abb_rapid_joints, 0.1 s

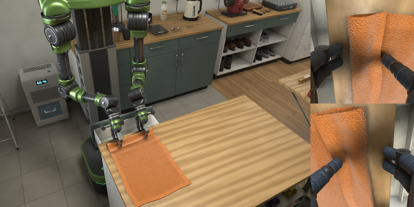R joints -29 -12 117 -24 -64 -148, 440 -77 823, 12 0 -99, -99 1 -12, 59, tips 0 -38 145, 12 37 147, -12 38 147. L joints -28 -13 117 -23 -62 -150, 441 83 823, 14 0 -99, 99 -1 14, 57, tips 0 38 145, 12 -36 146, -12 -36 146. Torso joints 617. Base. Camera 1425 -376 1901, -69 37 -62, 46 89 2
T_ROB_R: MoveAbsJ [-29.0,-12.1,117.0,-23.7,-63.8,-148.0], vmax, fine, tool0;
T_ROB_R: g_MoveTo 58.8;
T_ROB_R: Set_thumb [0.0,-38.4,145.2];
T_ROB_R: Set_index [11.5,37.3,146.6];
T_ROB_R: Set_middle [-11.5,37.5,146.5];
T_ROB_L: MoveAbsJ [-27.7,-12.9,117.4,-22.6,-61.9,-149.9], vmax, fine, tool0;
T_ROB_L: g_MoveTo 56.9;
T_ROB_L: Set_thumb [0.0,37.8,145.4];
T_ROB_L: Set_index [11.5,-36.4,146.4];
T_ROB_L: Set_middle [-11.5,-36.2,146.4];
Set_torso [617.4];
Set_base [0.0,0.0,0.0];

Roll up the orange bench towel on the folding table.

T_ROB_R: MoveAbsJ [-28.8,-11.9,117.0,-23.2,-64.5,-148.4], vmax, fine, tool0;
T_ROB_R: g_MoveTo 58.0;
T_ROB_R: Set_thumb [0.0,-37.1,145.2];
T_ROB_R: Set_index [11.5,36.0,146.6];
T_ROB_R: Set_middle [-11.5,35.7,146.5];
T_ROB_L: MoveAbsJ [-27.7,-12.9,117.6,-22.4,-62.3,-150.1], vmax, fine, tool0;
T_ROB_L: g_MoveTo 55.9;
T_ROB_L: Set_thumb [0.0,35.9,145.4];
T_ROB_L: Set_index [11.5,-34.6,146.4];
T_ROB_L: Set_middle [-11.5,-34.4,146.4];
Set_base [0.1,0.0,0.0];
